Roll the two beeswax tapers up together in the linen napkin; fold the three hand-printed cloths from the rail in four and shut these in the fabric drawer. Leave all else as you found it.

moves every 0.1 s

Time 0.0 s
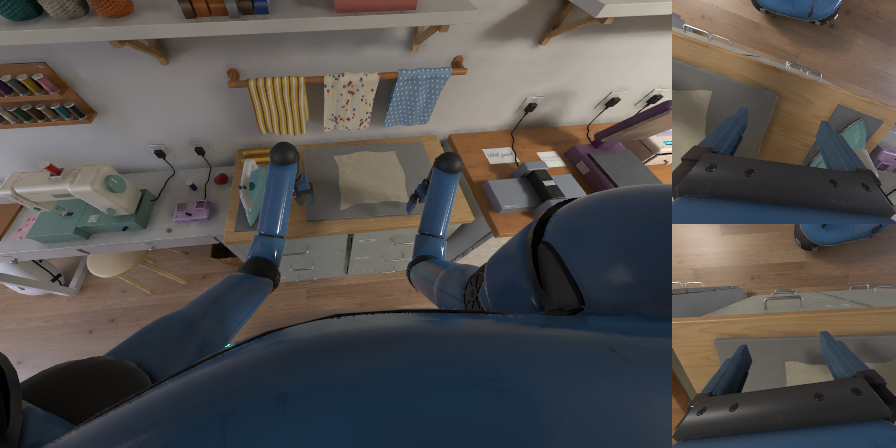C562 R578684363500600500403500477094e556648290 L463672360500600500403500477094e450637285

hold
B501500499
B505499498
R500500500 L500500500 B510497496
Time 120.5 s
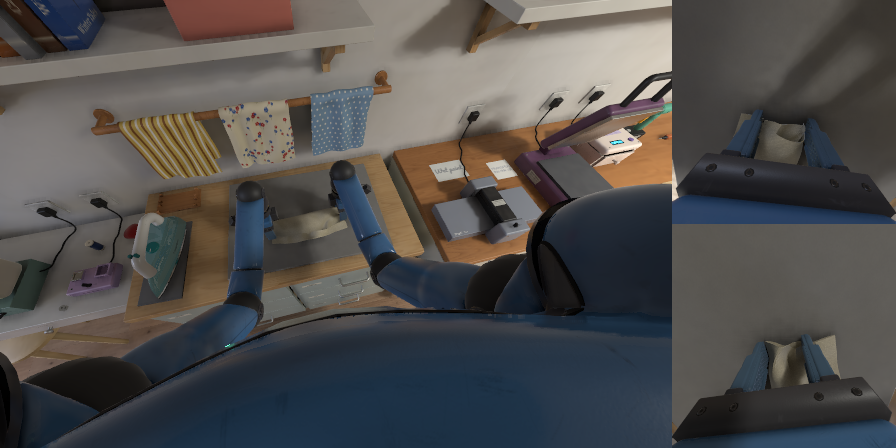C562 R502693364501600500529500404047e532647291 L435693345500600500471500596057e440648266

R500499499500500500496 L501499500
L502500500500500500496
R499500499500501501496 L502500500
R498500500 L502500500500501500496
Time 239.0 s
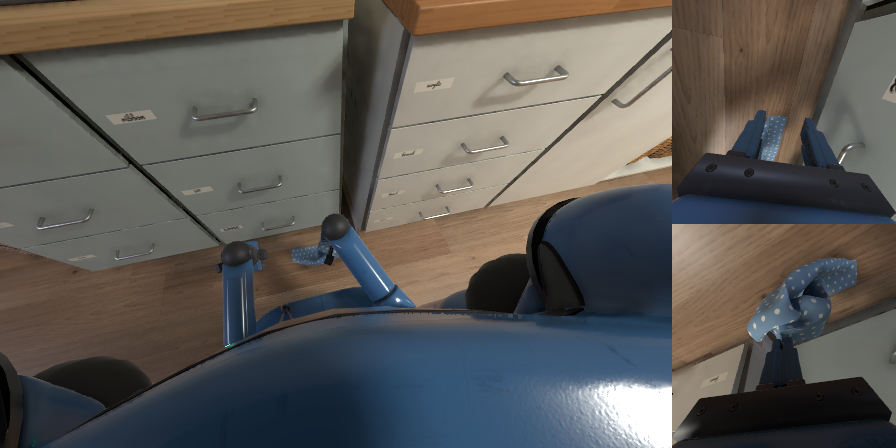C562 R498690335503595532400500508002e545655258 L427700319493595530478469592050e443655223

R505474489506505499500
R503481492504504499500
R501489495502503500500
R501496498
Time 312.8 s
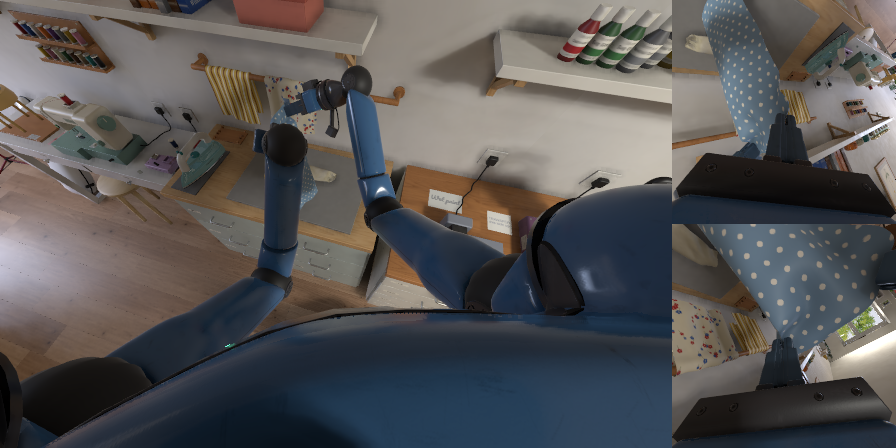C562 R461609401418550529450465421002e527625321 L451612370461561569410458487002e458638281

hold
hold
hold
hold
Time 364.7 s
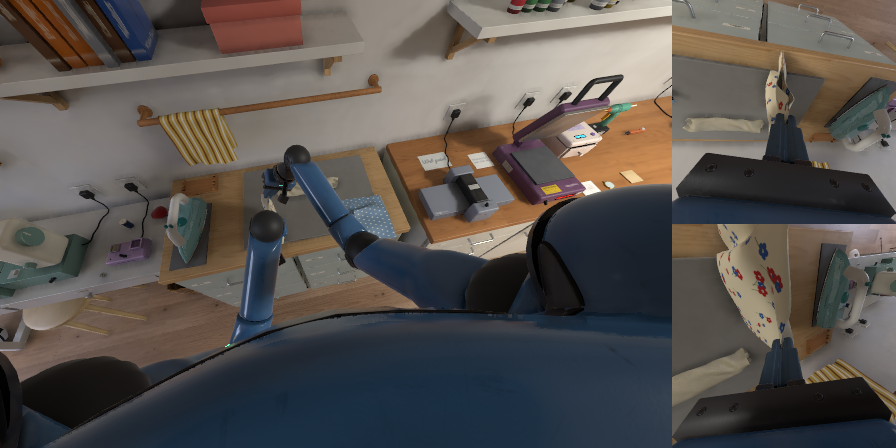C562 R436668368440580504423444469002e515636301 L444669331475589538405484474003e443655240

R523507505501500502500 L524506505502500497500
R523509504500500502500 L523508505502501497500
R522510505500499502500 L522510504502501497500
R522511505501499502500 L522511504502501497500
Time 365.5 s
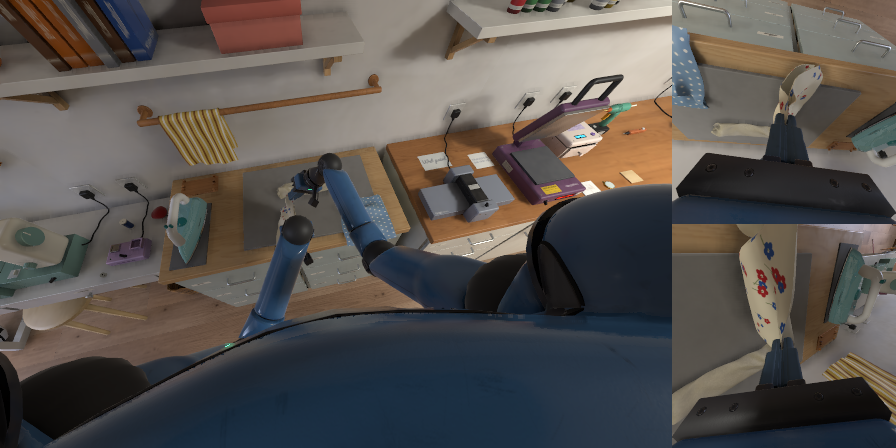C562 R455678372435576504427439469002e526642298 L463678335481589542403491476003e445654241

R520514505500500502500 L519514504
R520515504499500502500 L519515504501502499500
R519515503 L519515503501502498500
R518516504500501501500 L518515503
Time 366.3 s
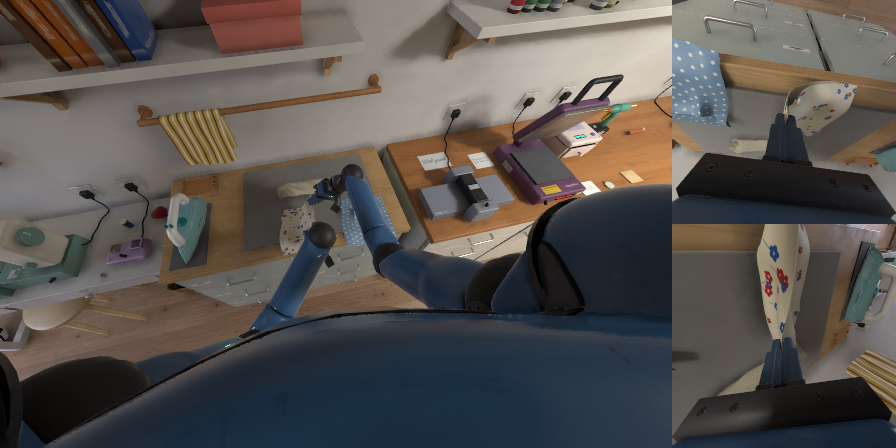C562 R471692376433574503429437470002e534644297 L479692339485589543403495478003e449654245

R517518504 L517519503499500498500
R516518504 L516519503
R515518503500500499500 L516519503
R515518503499500499500 L516519503500501499500
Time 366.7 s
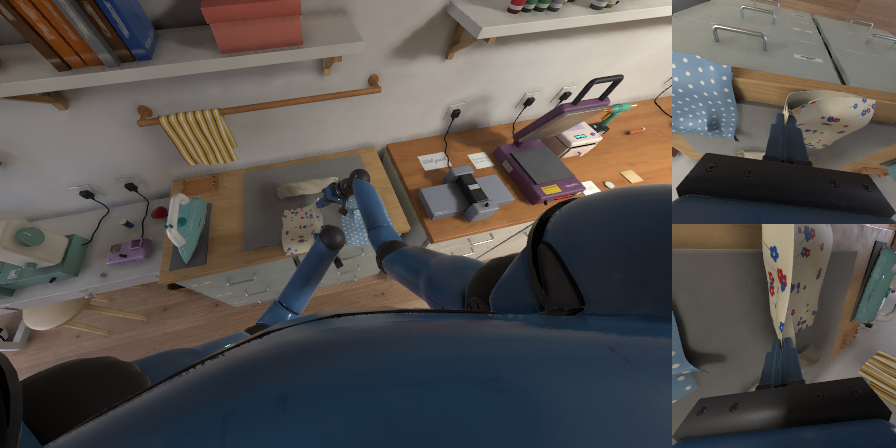C562 R479701377433575502428437471002e536644299 L487702340487590542403496478003e452653248

R515519504 L515519503499501499500
R514519503 L514520503
R512517503 L512519502
R510515503 L510515502
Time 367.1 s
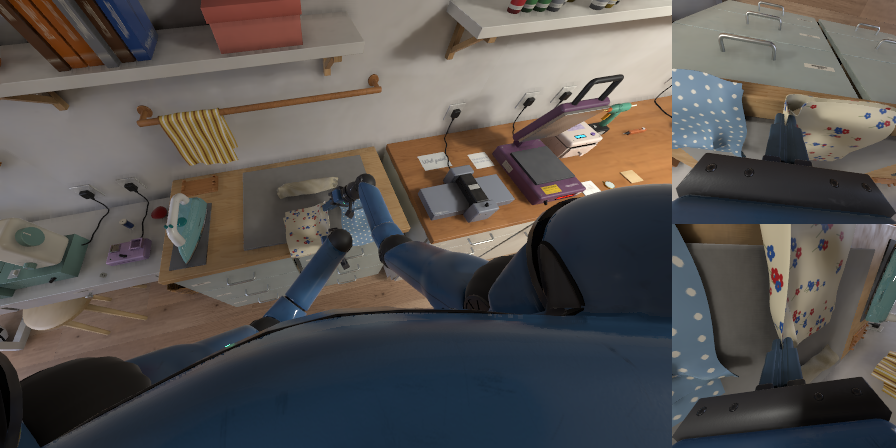C562 R484709379433575502428437471002e538642302 L492710342487590541402496478003e455652251

R508511501499500500500 L507512501
R505507500 L505508501
R502503500 L503503500
R501501500500500499500 L501501499499500499500
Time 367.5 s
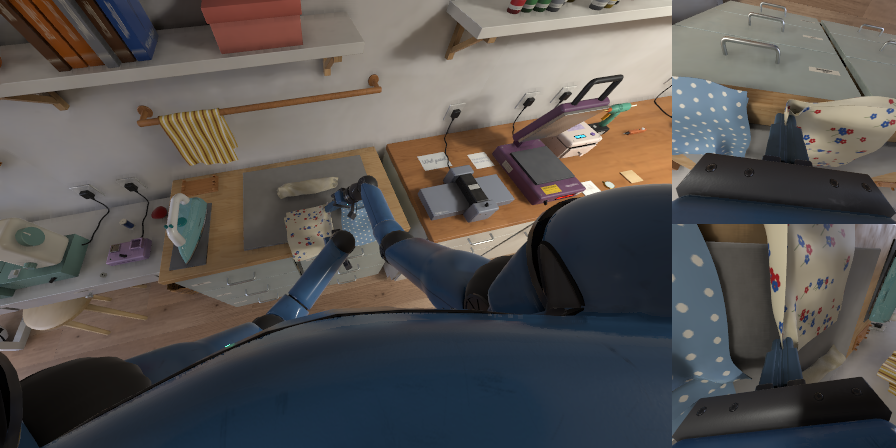C562 R487712379433574501428436472002e538641305 L495714342488590541402496479003e457651253

hold
hold
R500501500500500500515 L500501500500500500515
hold
hold
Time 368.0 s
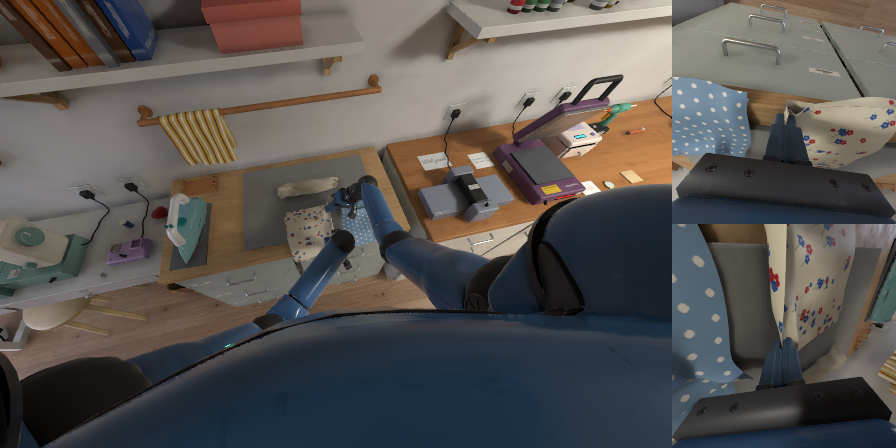C562 R487712379433575501428436472003e538641305 L495714342488591541402497479003e457651253

hold
hold
hold
hold
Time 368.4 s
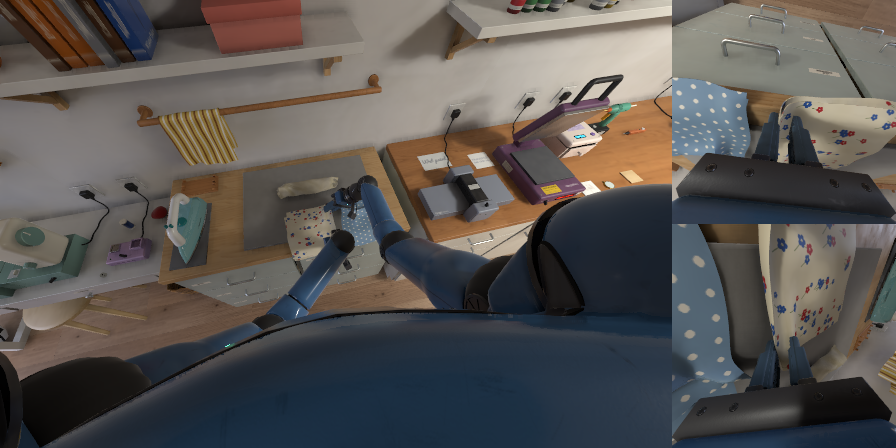C562 R487712379434575501428436472017e539641305 L495714342488591541402497479018e457651253

hold
hold
R503499501 L503498501500500501500
R507497502 L507496502
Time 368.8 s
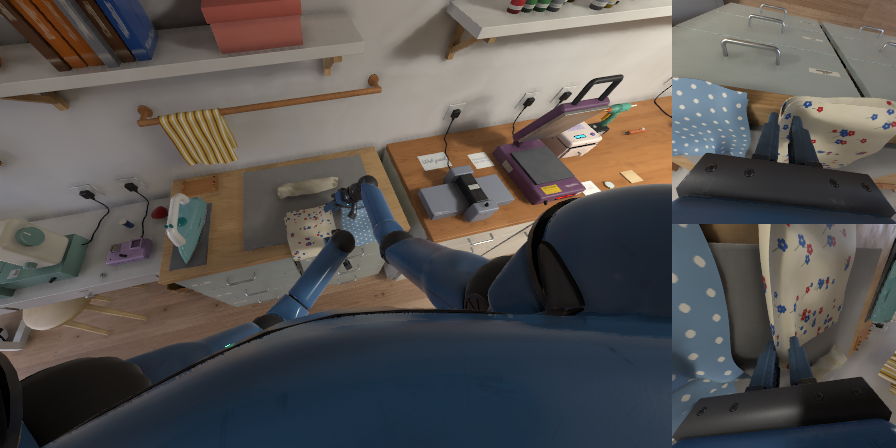C562 R488712379434575501428437472017e539641305 L496714342488591541402496479018e457651254

R511494503 L511494503
R514492503 L513492504
R513491503 L513489503
R510489503500499499500 L511488502
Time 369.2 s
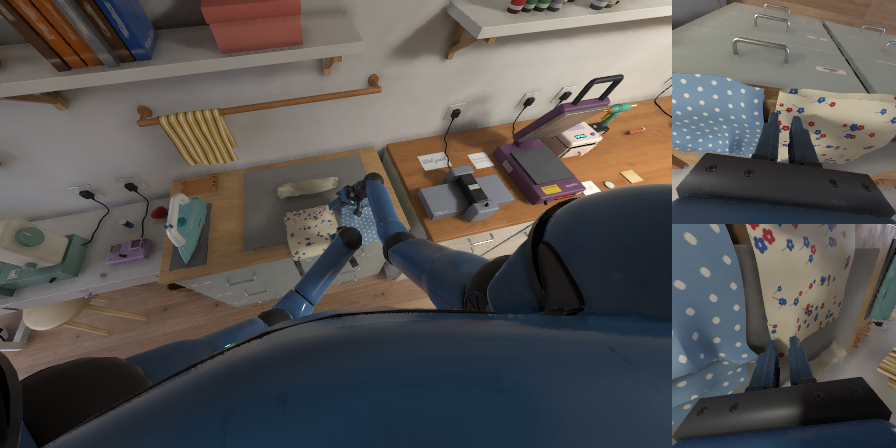C562 R493709381434575501428436472017e541641304 L501710343487591541402496479018e460650256

R508486502500500499500 L508486502
R506485502500501499500 L505484502
R504486502500501498500 L503484501
R503486501 L502485501500501500500
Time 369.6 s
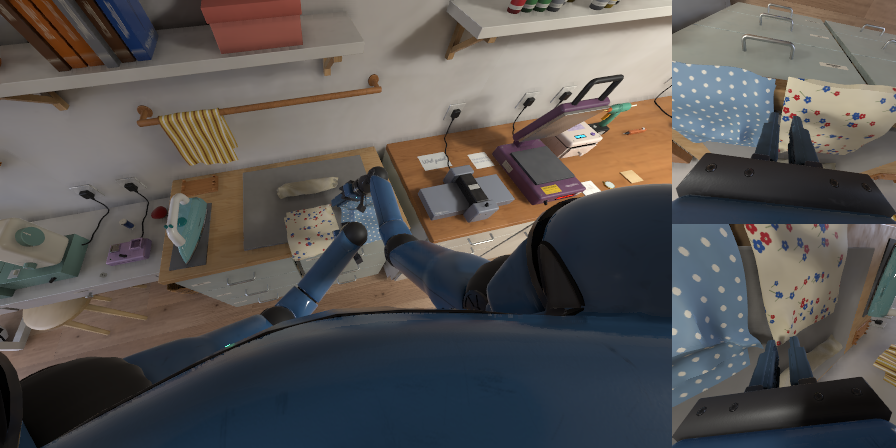C562 R496703382435576501427438472017e542642303 L503705344487591541402496479018e462649257

R501489501500501499500 L501488501
R500492501 L500492501
R500496500 L500496500
L500498500
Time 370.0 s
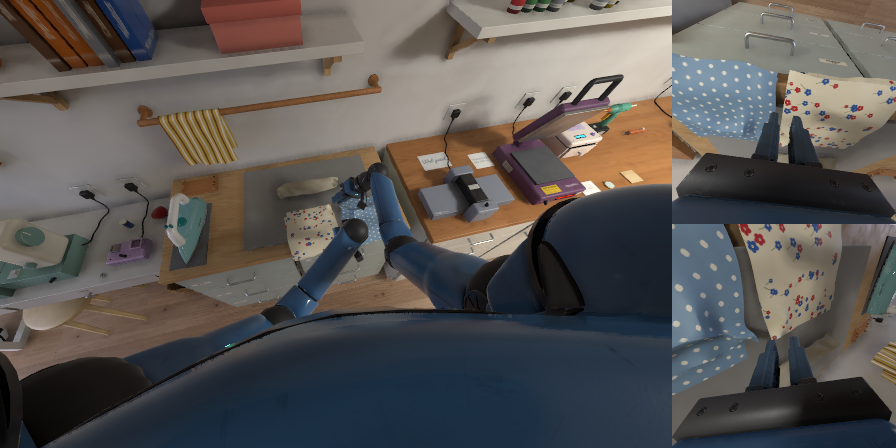C562 R496699382436577502425439473017e542643302 L504700345488591541402496479018e462649258

hold
hold
R497490501501503498529 L495491500499503502529
R495480503501506497500 L489481500498505503500
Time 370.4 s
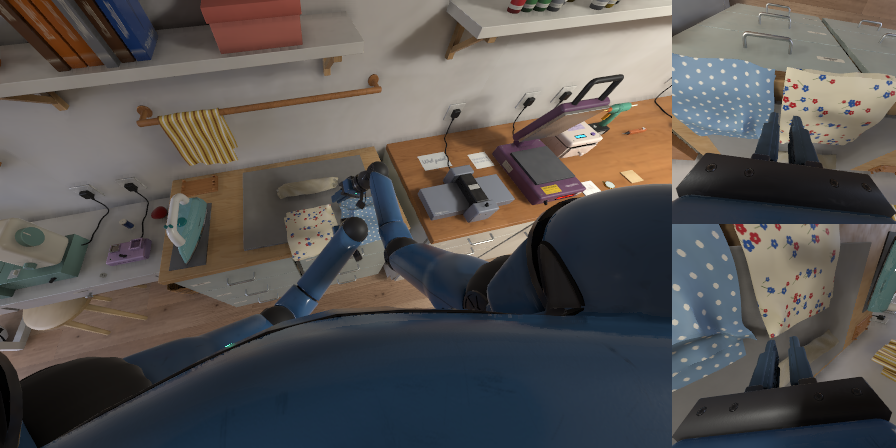C562 R496698382437578504424440474017e541643301 L503698345487591540402495481018e461649257

R493475504500508497500 L484474500498506504500
R491472504499509496500 L480471501498508505500
R490470505498510496500 L477469503498509506500
R490469507498512498500 L475469505498510507500
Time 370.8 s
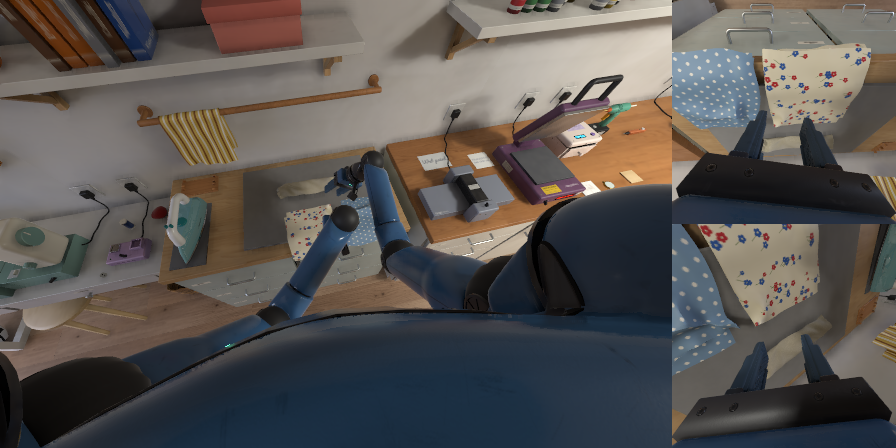C562 R492684385443581512418444488046e539644299 L493684346485591539401486496047e459649258

R490471507498512500500 L475471506498511508500
R491474507497512501500 L474473507498511508500
R491475507497513502500 L473475509498511509500
R491477507498513503500 L473477510499512510500
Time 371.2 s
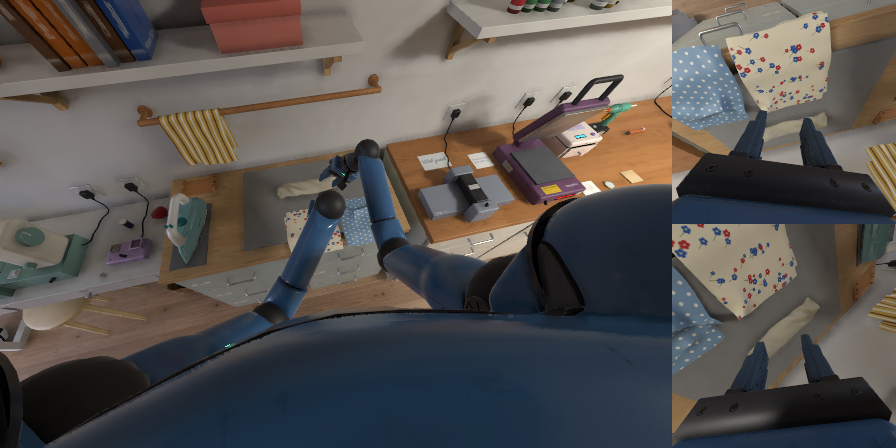C562 R488672388445581520418443507046e537643300 L481672349481590540405473514047e457649260

R491479507498513504500 L473478511499513511500
R491479507498514504500 L472479512500513511500
R491479507499514504500 L472480513501513511500
R492480507499514504500 L473481514501514511500
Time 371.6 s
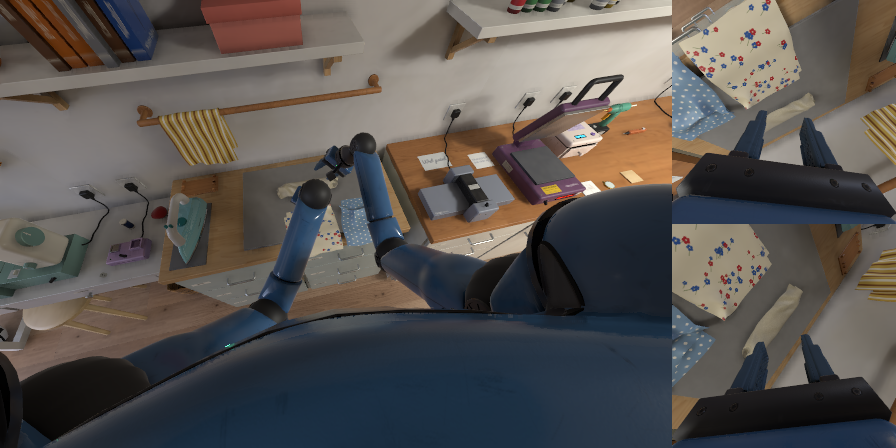C562 R484664391446579529424439523046e535643300 L470664354476587544413460530047e455648263

R492482507499515504500 L473481516502514511500
R491482507500515504500 L473482517503514510500
R491482507500514504500 L474482518503514510500
R491482507500514505500 L475482518504514509500
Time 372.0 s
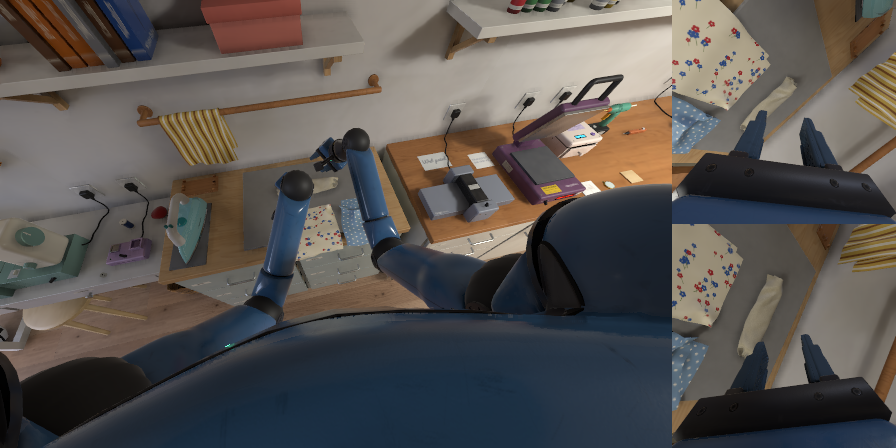C562 R480656394449576540435435540046e533642300 L458656362473581552429446546047e452648265

R490483507501514505500 L475483519505514508500
R490483506502515504500 L475483521505515508500
R490484506503516504500 L475483522505515508500
R489484506503515505500 L475484523506515508500
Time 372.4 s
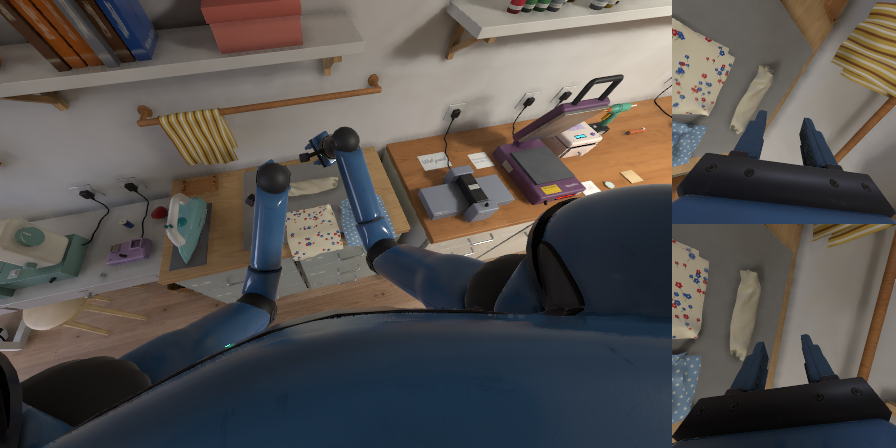C562 R476648397455571554451430552046e529642299 L447648371477574564449435556047e448648267

R488485506504515505500 L477485524507515507500
R488485507505515504500 L478485525507515506500
R488486509506514504500 L479485526508514505500
R488486512506513504500 L481485527509513505500
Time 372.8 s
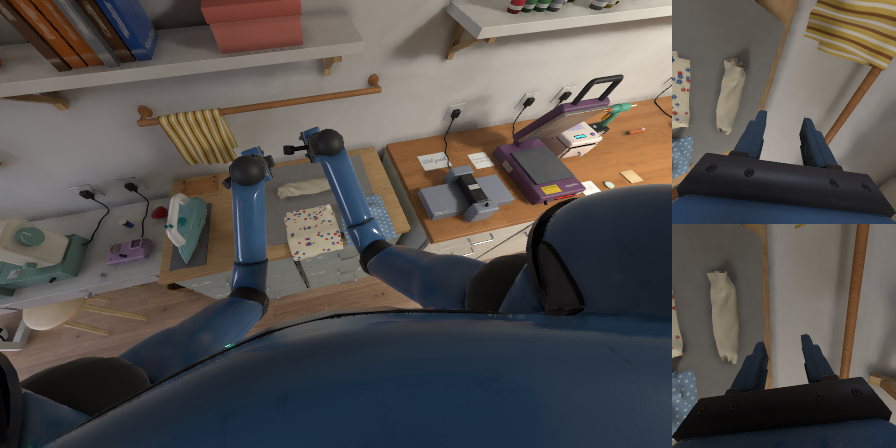C562 R470641401465563570471422555046e525642298 L436641384487563577471424558047e443646270

R488485514507511504500 L484485528509511505500
R488485516508510504500 L486485530510510504500
R489486520509509503500 L487485532511509503500
R488486524510507503500 L487486534511508503500
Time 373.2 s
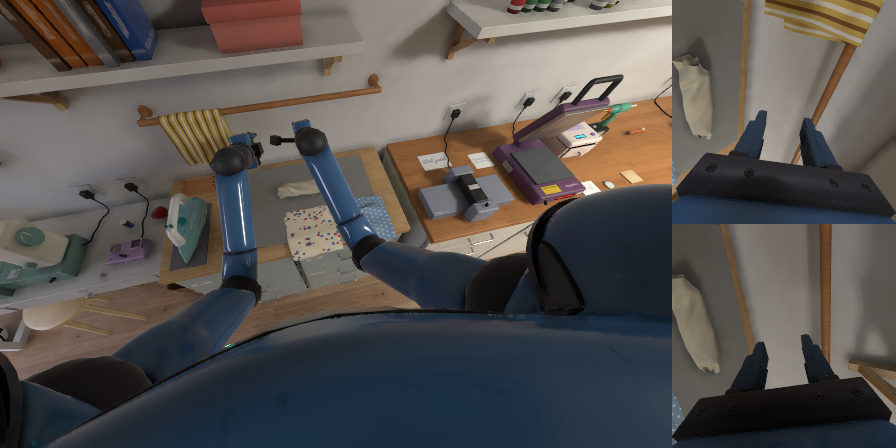C562 R465635408472553580482415550046e519639300 L430635396495551586483415550047e438643276

R487485528511506503500 L487486537511507503500
R488486530511506503500 L488486539511505503500
R489488530510505503500 L490488537510504503500
R490490528509503503500 L492490532508504502500
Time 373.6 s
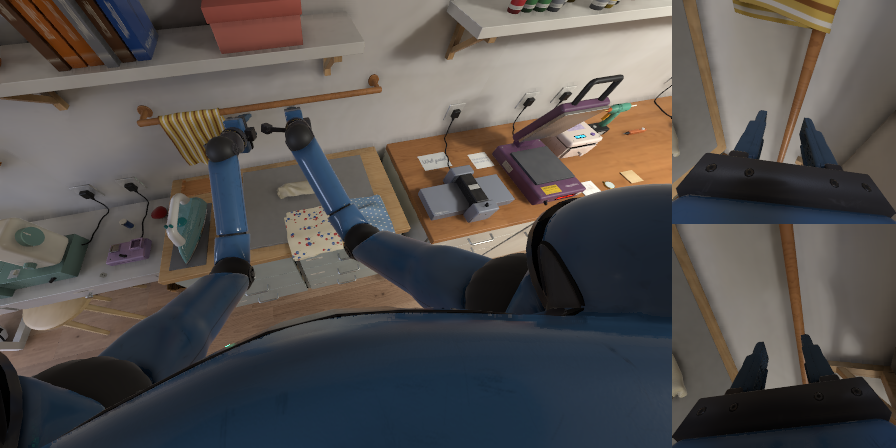C562 R460629421478538590490408537046e514633306 L424629413501537593491407537047e434637285

R493492521507502502500 L495492524506502501500
R496494514505501501500 L498494517505501501500
R498496507 L500497508
R500498502501500500500
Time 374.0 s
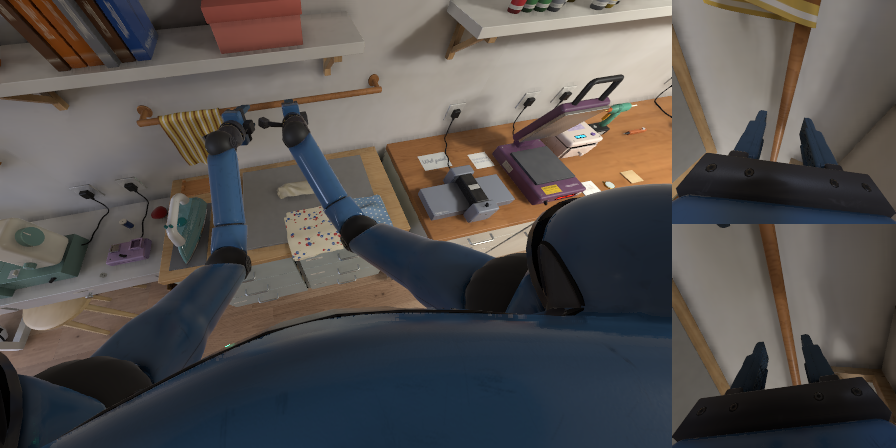C562 R457627428478531593493405530046e512629309 L422627421503530595494405530047e433633290

hold
hold
hold
B500505500
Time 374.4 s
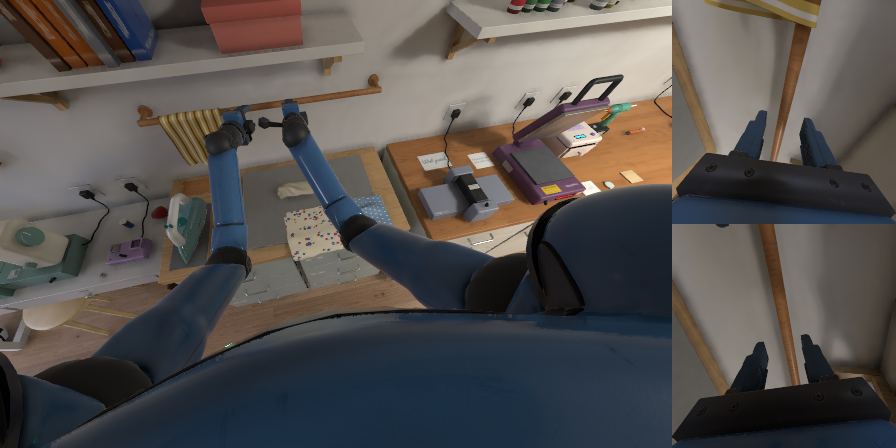C562 R457627429478531593492405530046e512629310 L422627421503530595494405530047e433633290

B500514500
B500524500
B500533500
B500541500
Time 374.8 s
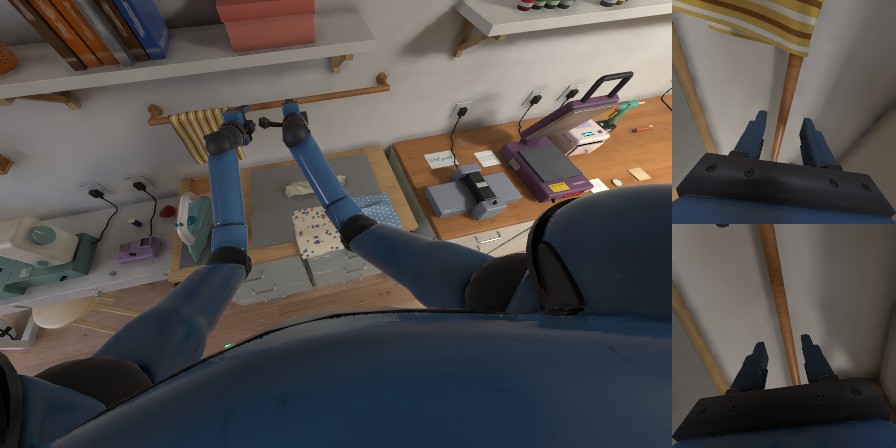C562 R457627429478531593493405530046e513629310 L422627421502530595494405531047e434633290

B500548500
B500552499
B499555499
B499556499
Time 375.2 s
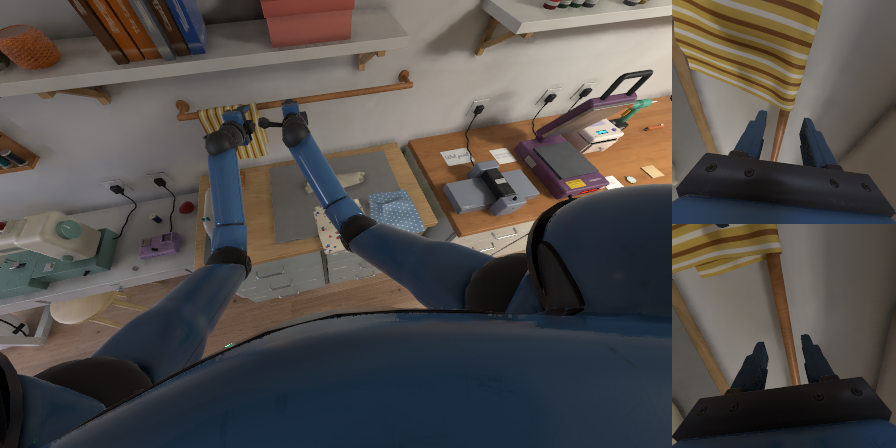C562 R457627429478531593492405530046e515629310 L423627421503530595494405531047e436633290

B500556500
B500554500
R500500500 B500550500
B500545499
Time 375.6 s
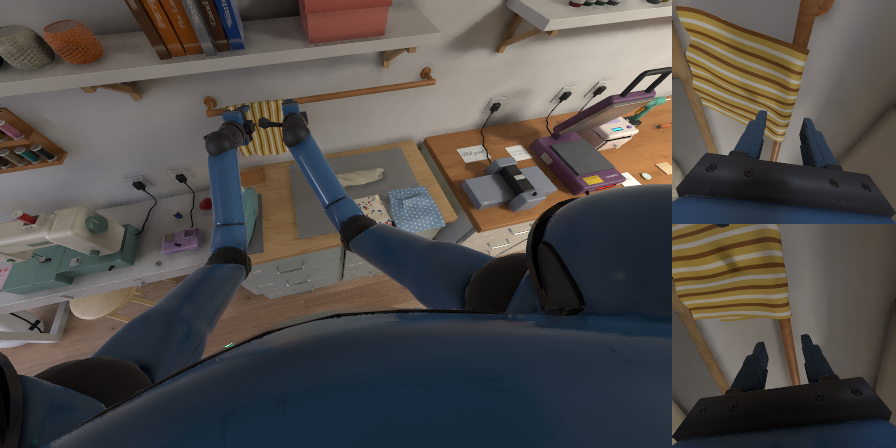C562 R458627429479531593492405530046e516629310 L423627421503530595493405530047e436634291

B500538500
B500530500
B500520500
B500510500
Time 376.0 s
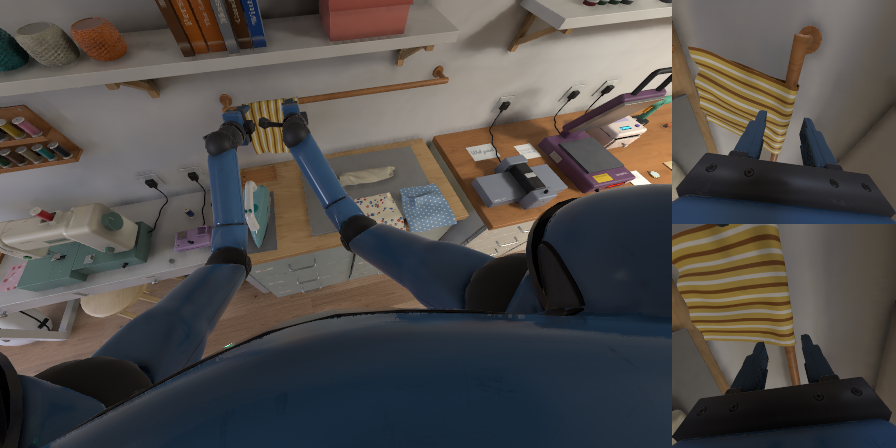C562 R458627429479531593492405530046e514629310 L423627421503530595493405530047e435634290

hold
hold
hold
hold
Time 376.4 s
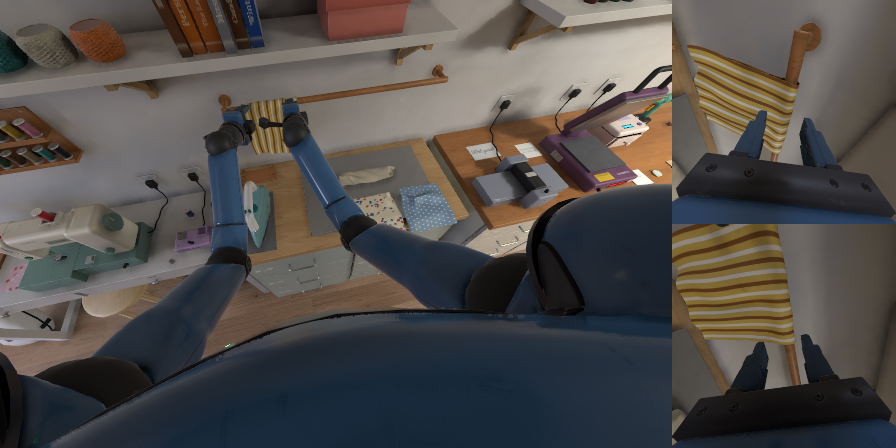C562 R457627429478531593493405530046e511629309 L422627421503530595494405531047e432633290

hold
hold
hold
hold
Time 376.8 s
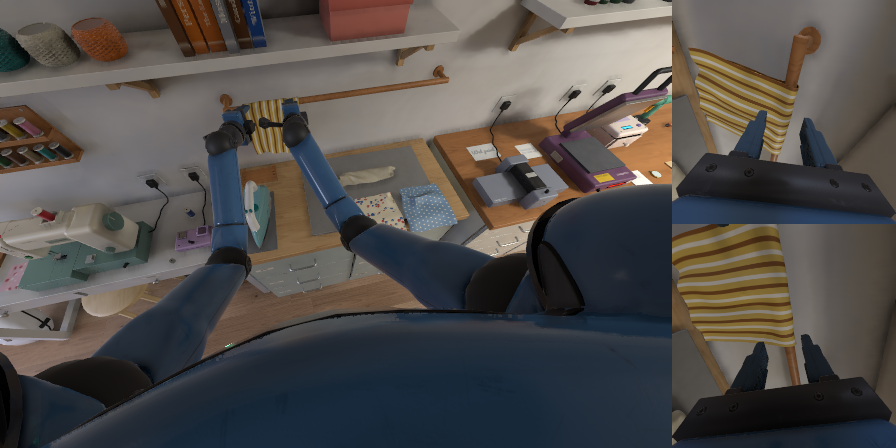C562 R457627429479531593492405530046e513629310 L423627421503530595493405530047e433633290

hold
R501501504 L501500504
R499502509 L499502509
R498503515 L497503514
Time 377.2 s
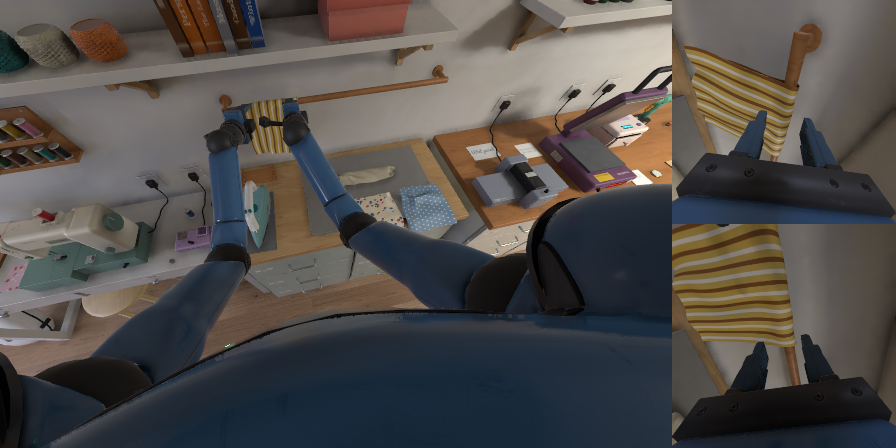C562 R457627432478531593492405530046e511628311 L422627424503530595493405531047e432632291

R498504519 L496504518
R498505521 L496505520
R499505520499500501500 L497505519
R500503514 L498503513
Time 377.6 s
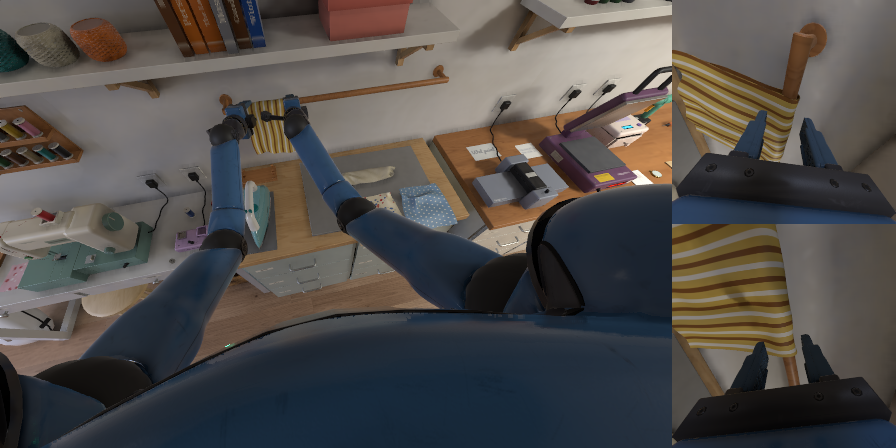C562 R456629439478531593493405530046e510621317 L421630431503530595493405531047e432626297

R500501508 L499501507
L500500502
hold
R500500499 L500499499
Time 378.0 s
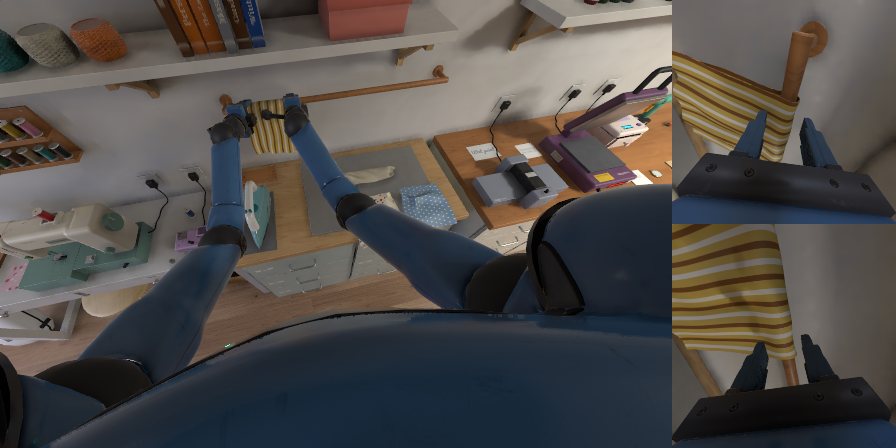C562 R456630442478531593493405530046e510619319 L421630434503530595493405530047e431624299

R500500500
R500500501
R499500502 L499500502
R498501504 L498501505
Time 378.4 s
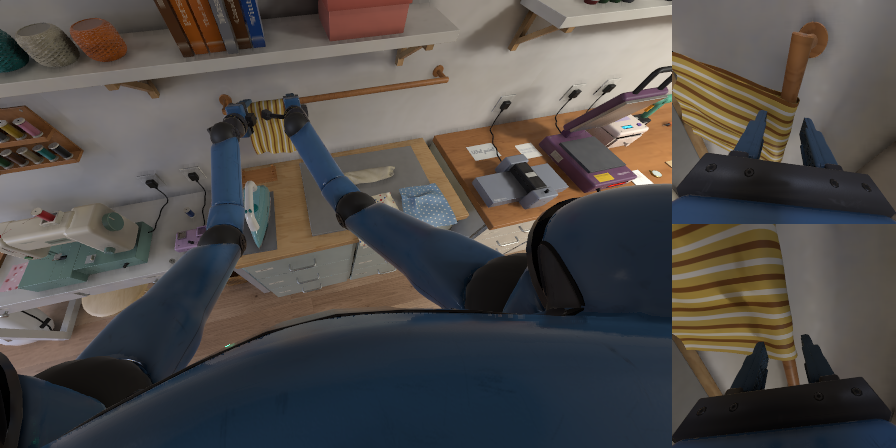C562 R456630443478531593493405530046e509618319 L420630434503530595494405531047e431624300

R498502507 L498502507501499499500
R497503509 L497503508
R497503510 L497503509
R497503510 L497503509
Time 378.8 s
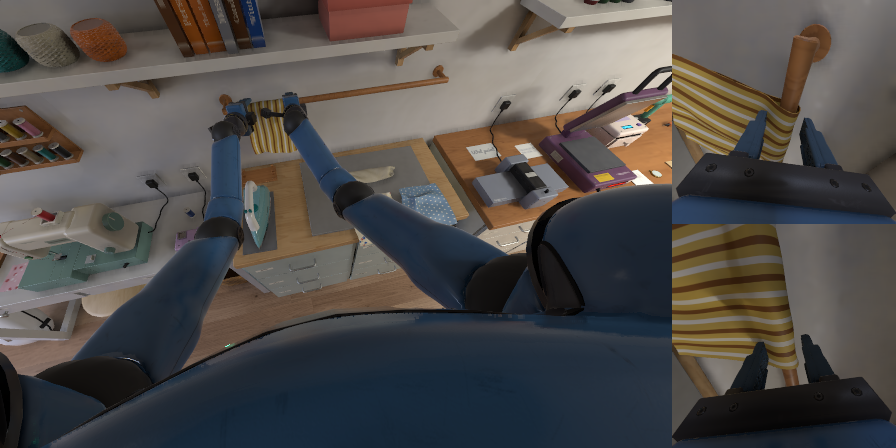C562 R455632447478531593493405530046e508613323 L419632438502530595492405530047e430620303

R498502507 L498502507
R499501504 L498501504
hold
hold
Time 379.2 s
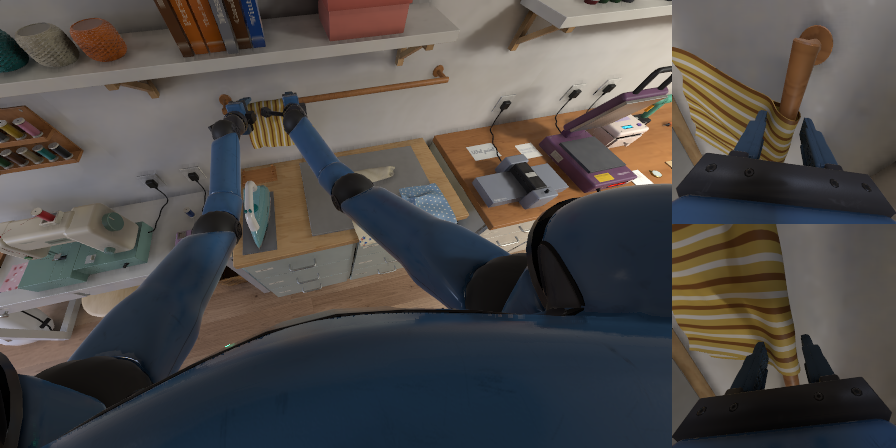C562 R454632448478531592493405530046e507609325 L418632440502530595492405530047e430617305

hold
hold
hold
hold
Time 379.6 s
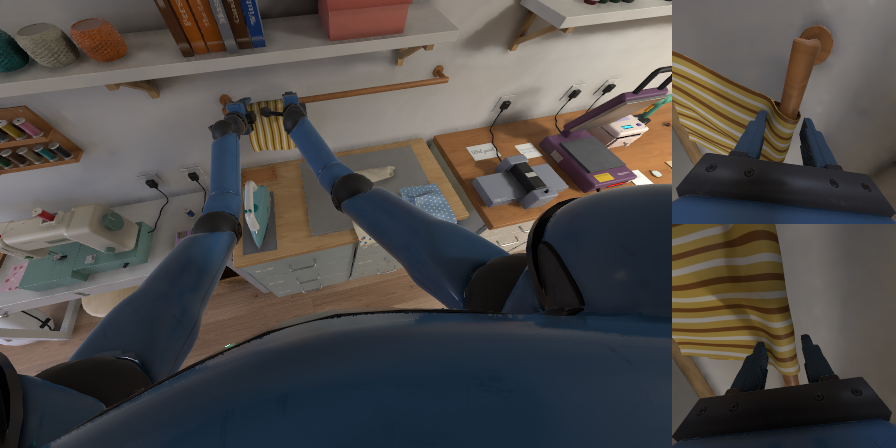C562 R454632448478531592493405530046e507609325 L418632440502530595492405530047e430617305

hold
hold
hold
hold
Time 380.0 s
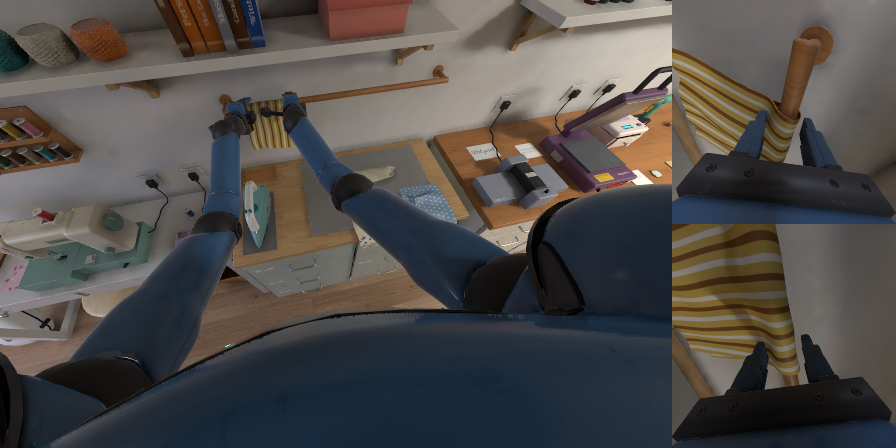C562 R454632448478531592493405530047e507609325 L418632440502530595492405530047e430617305

hold
hold
hold
hold
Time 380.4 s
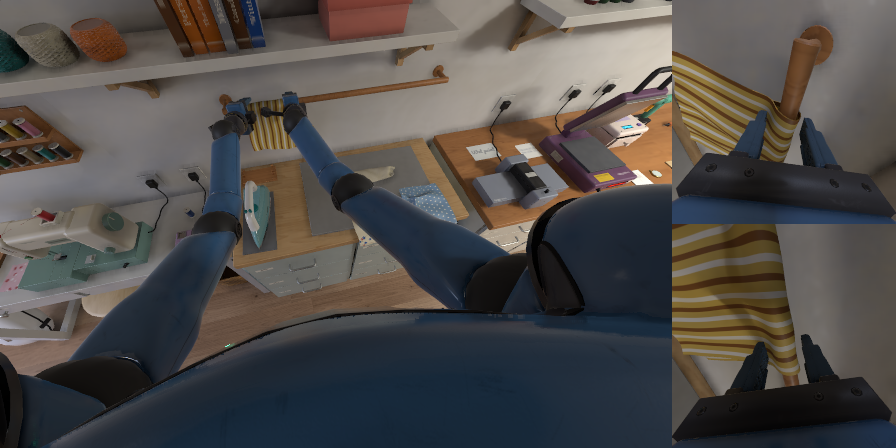C562 R454632448478531592493405530046e507609325 L418632440502530595492405530047e430617305

hold
hold
hold
hold
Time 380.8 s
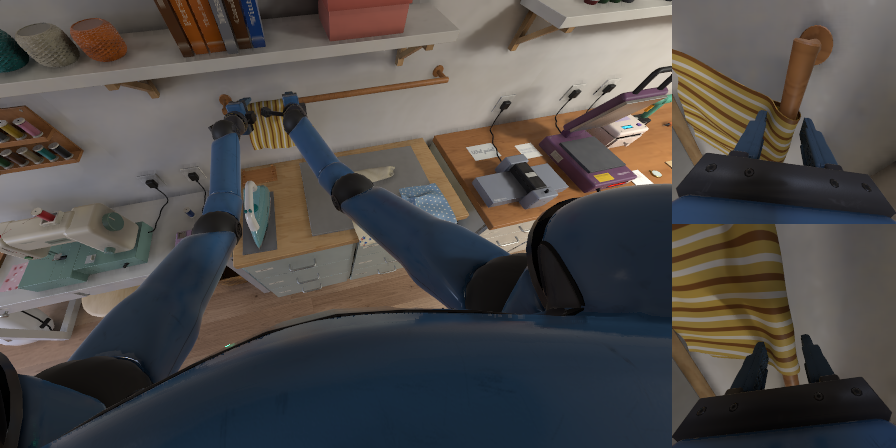C562 R454632448478531592493405530047e507609325 L418632440502530595492405530047e430617305

hold
hold
hold
hold
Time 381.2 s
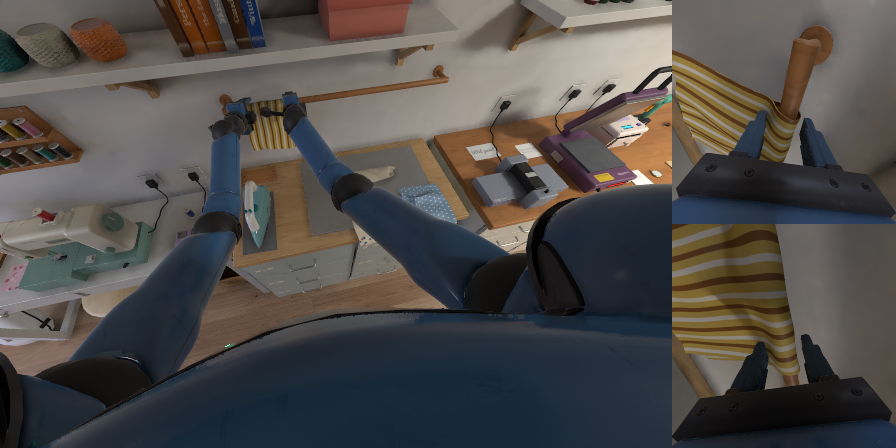C562 R454632448478531592493405530047e507609325 L418632440502530595492405530047e430617305

R500499500501500500497 L500499500500500500497
hold
R500500499500500500500
R500500499500500500497 L500500499500500500497
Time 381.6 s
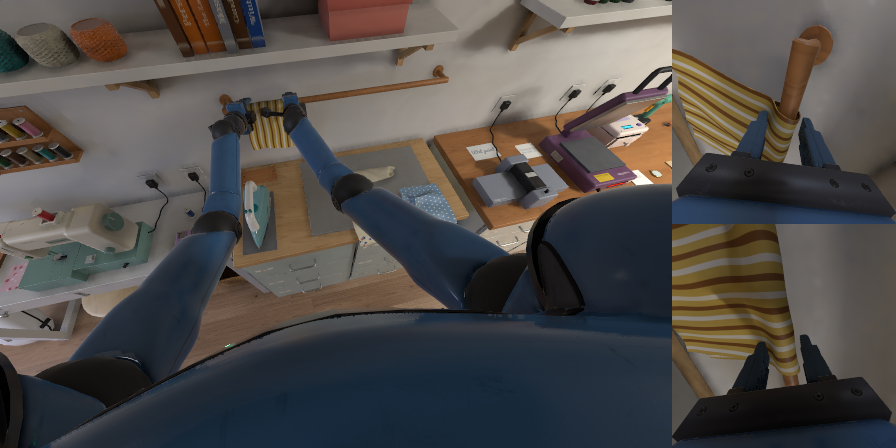C562 R454632448478531593493405530044e507609325 L418632440502530595492405530044e430617305

hold
R500499500500500500497 L500500500500500500497
hold
R500499500500500500497 L501499500500500500497
